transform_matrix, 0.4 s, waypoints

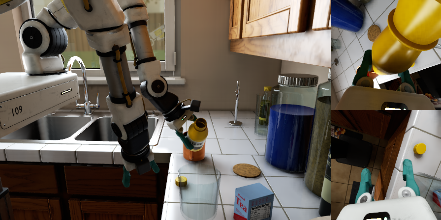R 371 33 77, 1 41 -91, 84 49 23, 72. L 520 134 149, 62 10 -78, -61 -57 -55, 55. Camera 493 -530 415, -9 96 -27, 100 9 -2
right matrix: -0.537 0.843 0.010 0.371 0.769 0.486 0.415 0.033 0.345 0.230 -0.910 0.077; gripper: 0.072
left matrix: 0.500 -0.609 0.616 0.520 -0.816 -0.570 0.100 0.134 0.290 -0.552 -0.782 0.149; gripper: 0.055

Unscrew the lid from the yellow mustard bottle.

right matrix: -0.393 0.919 0.033 0.316 0.713 0.282 0.642 -0.011 0.581 0.276 -0.766 0.094
left matrix: 0.529 -0.687 0.497 0.506 -0.844 -0.485 0.228 0.093 0.084 -0.541 -0.837 0.140; gripper: 0.046
